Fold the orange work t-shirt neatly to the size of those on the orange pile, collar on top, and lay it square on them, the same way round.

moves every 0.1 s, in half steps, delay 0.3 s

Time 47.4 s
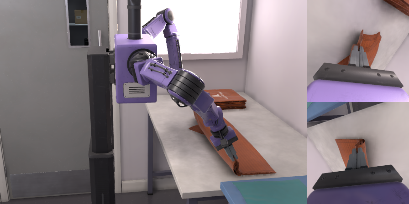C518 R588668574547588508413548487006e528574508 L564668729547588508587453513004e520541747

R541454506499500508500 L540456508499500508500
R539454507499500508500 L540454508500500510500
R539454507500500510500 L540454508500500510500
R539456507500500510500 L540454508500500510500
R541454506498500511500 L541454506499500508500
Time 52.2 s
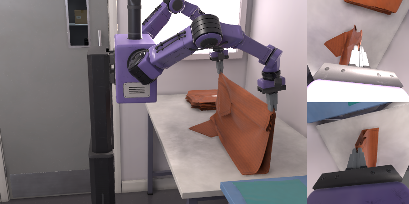C518 R622617580515599502402515485004e546535539 L599617735515599502598485515004e528519699

R496502498 L496502501
R493506497500502500500 L493506500502500499500
R488510496 L489510498500500497500
R484514494502500499500 L485512496
R479516495500500497500 L479516495500500497500
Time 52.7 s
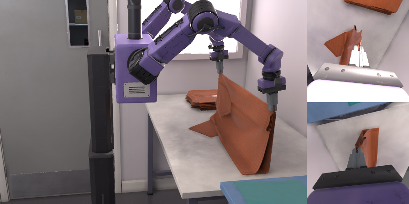C518 R622617580515599502402516485004e544525552 L598618735515599502598485515004e528519699

R477520495502500496500 L476518497502500496500
R472522495501500494500 L472522498501500494500
R469526495501500494500 L469526497501500494500
R467530494501500494500 L465530495501500494500
R464532494501500494500 L462534495503500493500
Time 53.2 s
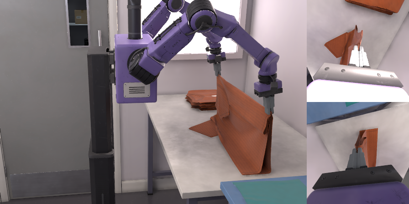C518 R619621579517599503403517486004e543523551 L595621734517598503597482515004e527517699

R459536494501500494500 L459536494503500493500e487492506
R458538493500500493500 L458538493503500493500e488494511
R458538493500500493500 L458538493501500492500e488494518
R458540493501500492500 L458540493e488494525
R457540494501500492500 L458540496500500493500e489496532
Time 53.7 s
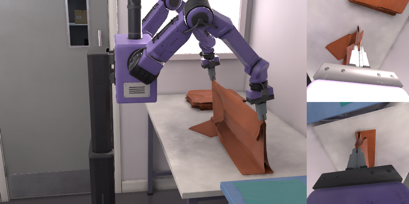C518 R612627578521598504403522486004e540521550 L588628733522597504596478515004e524516700

R457540494501500492500 L458540496501500492500
R458540493500500493500 L457540494501500492500
R458540493500500493500 L457540494503500493500
R458540493500500493500 L458540493503500493500
R458540493501500492500 L458540493501500492500
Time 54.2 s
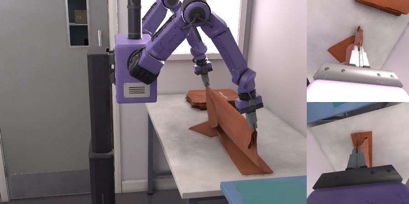C518 R603636577527596505405528486004e538519553 L579636732527596505595472515004e522515706

R458540493501500492500 L458542493501500492500
R458540493503500493500 L458542493501500492500
R458540493501500492500 L458542496501500492500
R458542493 L459540494
R460542492501500492500 L459540494501500492500
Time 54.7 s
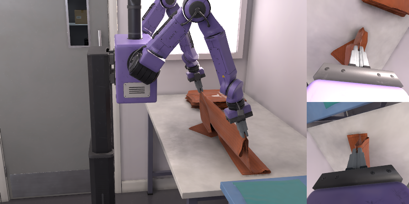C518 R595644575533594505407533486004e539517564 L571644730533594506593467514004e519516717

R460542492501500492500e524532576 L458542493
R460540492501500492500e526536568 L458542493501500492500e483544576
R460540492501500492500e527538552 L458542493501500492500
R460540492500500493500e530542545 L458540493501500492500
R460540492499500491500e530546540 L458540493501500492500
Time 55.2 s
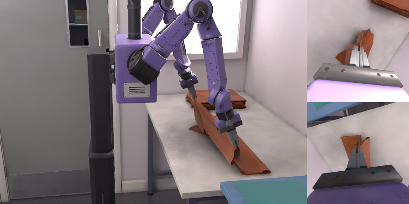C518 R586653574537593507408538487004e544521581 L562653729538592506591462514004e516522731

R460540492499500491500e532548524 L460540492501500492500
R460540492501500492500e534548510 L460542492501500492500
R460540492501500492500e535552505 L458542493501500492500
R460540492501500492500 L458540493501500492500
R458540493501502492500 L458540493501500492500
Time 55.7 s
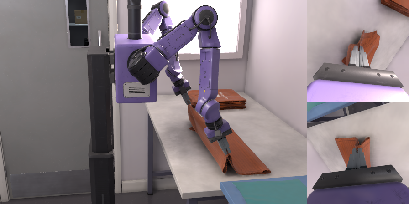C518 R578662573542590507411543487004e550530590 L554662728543590507589456513004e513532745

R457540494501500492500e535562495 L458540493501500492500e497556531
R457540494501500492500e535562477 L458540493501500492500e506554523
R457540491501500492500e534564476 L458538493501500492500
R459538490500500493500e530568486 L458536493501500492500
R460536492500500493500 L458534493
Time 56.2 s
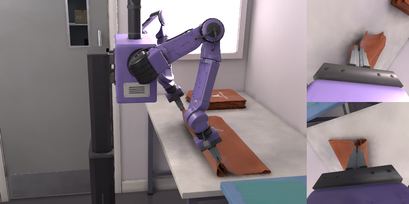C518 R570669571547588508413548487004e557541591 L546669726548588508587452513004e511544754

R462530495500500493500 L459532494501500494500
R465528495500500493500 L464528494501500494500
R467522494501500494500 L468524496501500494500
R471520494501500494500 L472518495501500494500
R474516494 L473514497
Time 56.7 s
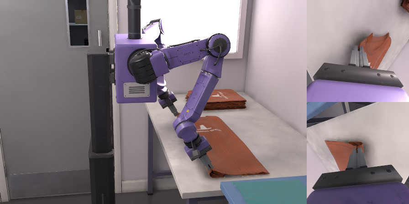C518 R561677570552585509416553487004e563555588 L537677725552585509584447512004e510556759

R477512495 L477512495502500496500
R480508497500500497500 L480510497500500497500
R484506499 L485506496
R492504499 L492504499
L494502499
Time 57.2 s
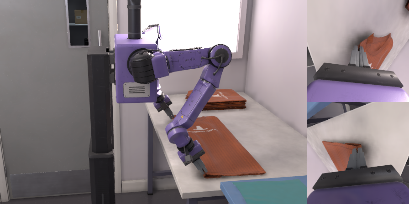C518 R556681569555583509418555488004e565565588 L532681724555583509582444512004e506563762

hold
hold
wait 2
R499500498500502500520 L500498500502500499520
hold
hold
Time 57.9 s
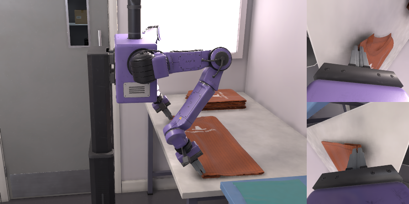C518 R554682569555583509418556488004e565568589 L530682724555583509582444512004e505565763

hold
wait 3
R498496501 L497498500
R496492501 L494494499
R492486499 L492488499
R489482498 L489482498e499482498
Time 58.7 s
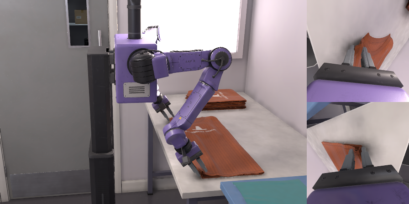C518 R554682568555583509418556489024e565568588 L530682724556582510582443511024e505566763

R483476497 L484474499
R483476497 L482474498
R488482496 L486480498
R493490497
L497496500
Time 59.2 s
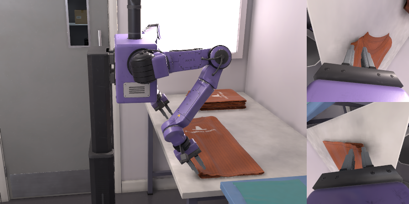C518 R552678568555583509418556488024e565566589 L528678723556583509582444511024e505563763

hold
hold
R500500500500498500500 L501500502498500501500
R503502500499498506500 L504500502497498507500
R508500501498498514500 L511502505495498513500
R514498502496498522500 L519498506495498518500
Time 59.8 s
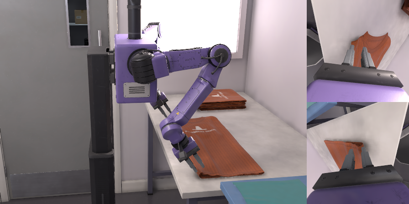C518 R551677568555583509418556488024e565565590 L527676723556582510582443511024e506560762

R518494505497500527503 L525496507496500522503
R522492507497504527500 L530492508496500522500
R527490510500508527504 L536490509496498522500
R530488515501514529500e473418475 L543488509493492522500e533444457
R535486522504522529506 L552486508491486521503e533446453
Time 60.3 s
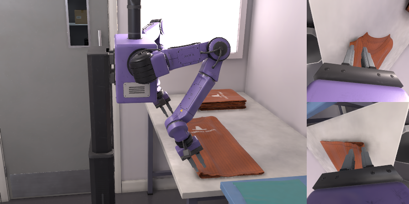C518 R552677568548587508414549487024e564557589 L528677724550586508585450514025e511554758

R537484528504526529500 L561484503489478522500e534448447
R540482536504528529500 L566482500488474521500e543450436
R537482542502530528500 L571480494488470521500e552452421
R533482547502530528504 L572480488488470521504e560454409
R528482554501530529500 L573480483489468520500
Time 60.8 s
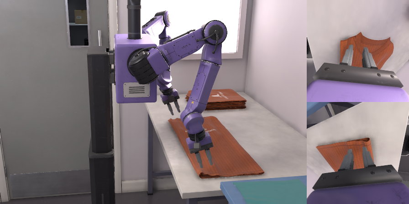C518 R558675571531595505405531495030e558541585 L537675726535593506591464519030e518543749

R523482557500530527500 L572480476489468520500
R520482559498530526500 L571482469491468521500
R515482563498530521504 L569482463491468521504
R512484565500530514500 L567482456492468520500
R510486566501530509500 L563482451494468519500
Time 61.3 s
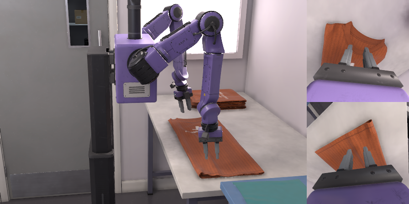C518 R566671582511599502402510519034e554532582 L553670724518598503588482543034e531534730

R507488566502530503500 L561484447496468515500
R504488568501530502504 L558486444498468511504
R501490568500530500500 L556488441497468507500
R497490566500530500500 L553490443497470502500e500514441
R496494547e485498528 L536494460498478501500e499506471
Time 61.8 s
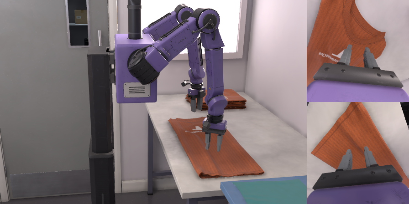C518 R568667595501600500408500540038e551530589 L566667715503600501577497563038e541533696

R498496526500512500500e498500501 L519498479
Re509500481
Re514502471
Re514502468
Re513502466
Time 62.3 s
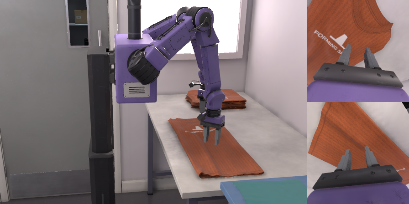C518 R568666606501600500416501555042e547530597 L575665706500600500565500576042e542537683

Re515504465
R498500504500502500503e514504468 L502498496500498500500
R496498522500510500500e507504485 L515498480500490500500e499500491
R494496543500518500500 L530496456500480500504e499504481
R492496557500526500500 L542496441500472500500e498508477
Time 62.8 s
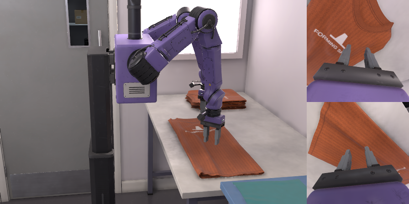C518 R568666606501600500417501556042e550530591 L576665705500600500564500577042e542537683

R489496561500528500500 L541496437500470500500e499508478
R491498546 L529498455500478500500e502502503
R494498526500512500500 Le503494532
Le505490553
Le504490561
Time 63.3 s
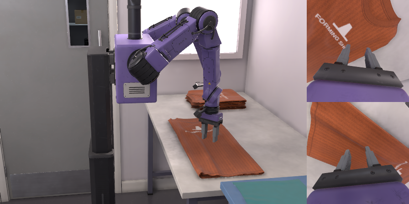C518 R567665614500600500424501566045e550531593 L581665697500600500553500585046e542538680

Le504492561
Le503494559
Le502498558
R500500500500500500503 L500500497e500500556
R494500516500508500500 L511502480499492498500e502506530
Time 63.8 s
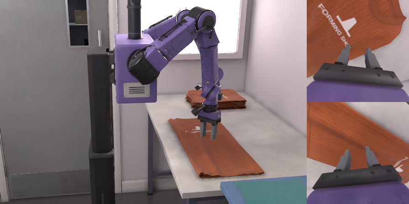C518 R566665618500600500428501569045e549531595 L583664694500600500549500587046e543536688

R488500538500518500503 L522502458499482498504e506512498
R482500554500526500500 L531502439500472500500e510516466
R478502559500528500500 L535502431500470500500e510518451
R481502545500522500500e495506523 L527504444500476500500e507516458
R488502528e511508492 Le504510475
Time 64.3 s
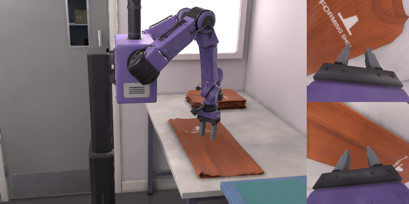C518 R566665620500600500431501572050e548531597 L585665692500600500546500589051e543537697

Re526510464
Re533512450
Re537516442
Re540522435
R500500503502502499503e538526436 L501500494500498500500
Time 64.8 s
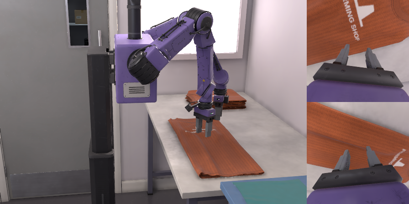C518 R562665628500600499441501581050e548533601 L589665682500600500532500595050e545540690

R491502519502510499500e524522471 L510502476500490500500
R482506537500520500503e506516513 L520506452500480500504
R473510551500526500500e490510549 L527510434500472500500e508526455
R467512557500530500500e483508563 L527514427500468500500e508532460
R463518555500530500500e480510565 L526518426500468500500e511536470
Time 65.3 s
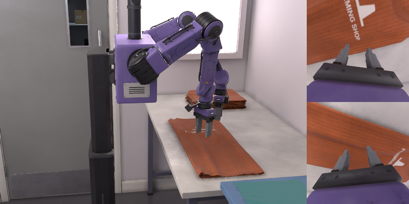C518 R562665629501600500442500582053e555537589 L590665681500600500531500595050e545540689

R463522551500532500503e483516559 L524522427500468500503e513540476
R462526544500530500500e489522550 L520526432499468498500e512542479
R467528536500530500500e495526538 L518528438500468497500e511540480
R471530528500530500500e499528530 L515528448500468497500e510540483
R475532520502530499500e502528523 L512530455500470500500e511540488
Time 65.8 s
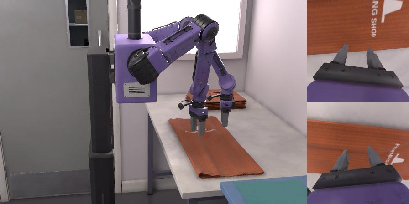C518 R556668640501600499460501592057e552539600 L595668667500600500510500600057e547547681

R480530514502524499500e504528517 L507530465500476500500e509538491
R486528508500516500503e506526513 L505530477500484500503e507534495
R493524505e507524507 L504526485e504526499
R497520502e508520501 L503522490499496498500e505520504
Re506514501
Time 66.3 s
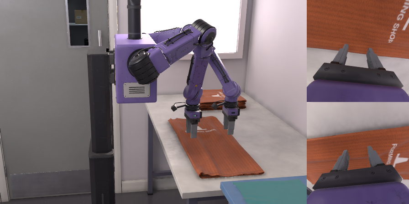C518 R550675646501600499480501598057e552545607 L598674656500600501488499599057e549555678

hold
L500502500
hold
hold
R499508498 L498508501
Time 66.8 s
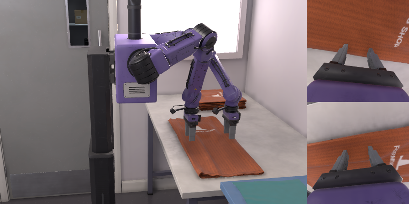C518 R549678646500600499484501599060e553549608 L599678654500600500484500599060e550559678

R497520500 L497522500
R494532499 L497534500
R494536499 L497538500
R494532499 L497534500
R497522500 L500518500500500500497
R500512500 L499502498500500500496
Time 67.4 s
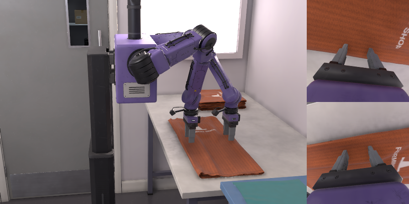C518 R548681646500600499484501599060e553551609 L599681654500600500484500599060e550562678

R500508500
L500498500500500500503
R500506500 L500504500
L500506500
R500504500 L500508500
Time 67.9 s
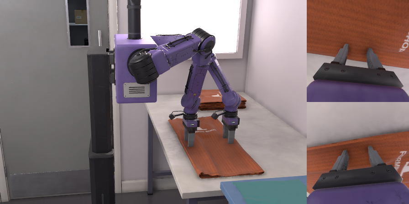C518 R548685646500600499484501599060e553554612 L598685654500600500484500599056e551565677

L500508500
R500504500 L500508500
hold
R500506500
hold
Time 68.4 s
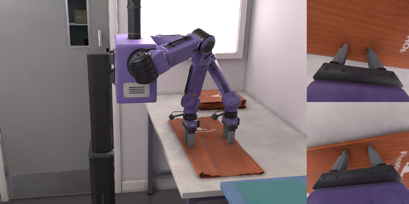C518 R548686646501600499484501599060e552554612 L598686654500600500484500599059e551566677

R500504500
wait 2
R500504500500500500495 L500506500500500500496
hold
L498506501500500500497
R502506499
R502506499500500500495 L498506501500500500497
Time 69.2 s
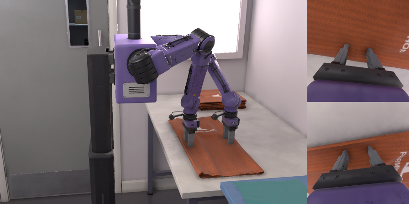C518 R548686646501600499484501599059e552554613 L598686654500600500484500599055e551566677

hold
R500504497
hold
R500504500498500501494 L500506500501500502495
hold
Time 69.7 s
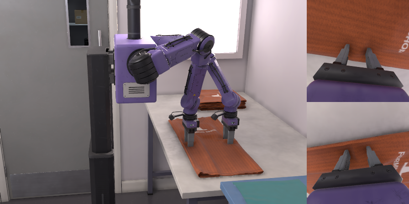C518 R548686646501600500484500599051e552554613 L598686654501600500484500599050e551566677

R500506500 L500506500501500502497
hold
R500504500500500500495 L498508501500500500497
hold
R502506499 L498506501
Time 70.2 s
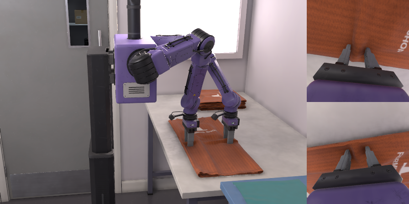C518 R548686646501600499484501599046e552554613 L598686654500600500484500599043e551566677

hold
R502506499500500500494 L498506501500500500494
hold
L500508500
hold
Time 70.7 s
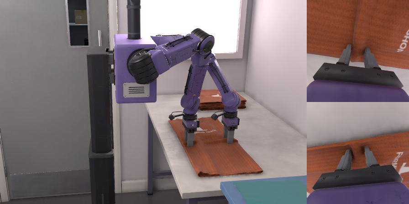C518 R548686646501600500483501599041e552554613 L598686654501600500484500599041e551566677

R500504500498500501495 L500506500501500502495
hold
L498508501
R500506497500500500497
R500506497500500500494 L498508501500500500495
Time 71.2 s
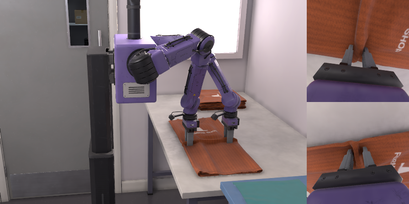C518 R548686646501600500483501599032e552554613 L598686654501600500484500599031e551566677

L498506501
hold
L500508500
R500506500500500500494 L500508500501500502494
hold
hold
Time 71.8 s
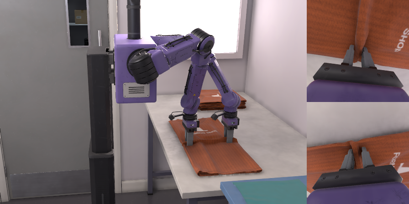C518 R548686646501600500483501599027e552554613 L598686654501600500483500599026e551566677

hold
R502506499498500501494 L498506501500500500494
hold
L498508501
hold
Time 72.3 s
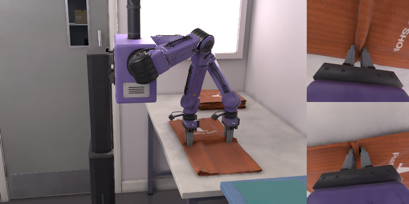C518 R548686646501600500483500599022e552554613 L598686654500600501483500599021e551566677

R502504499500500500494 L500508500500500500495
hold
R502506499
hold
R502506499500502500495 L500506500500500503496
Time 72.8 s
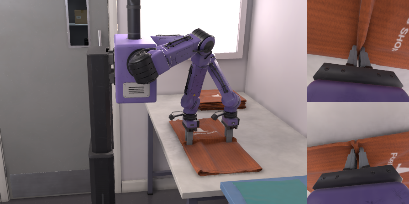C518 R548686646501600499483501599013e552554612 L598686654501600500483500599012e551566677

hold
hold
L498508501500500500500
R499506498500500500495
hold
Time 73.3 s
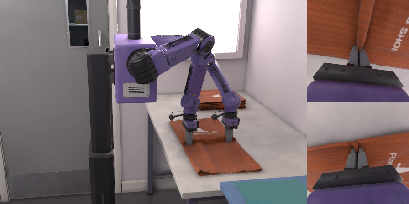C518 R548686646501600500484501599010e552554613 L598686654500600500483500599009e551566677

hold
R500506500
hold
hold
L500506500
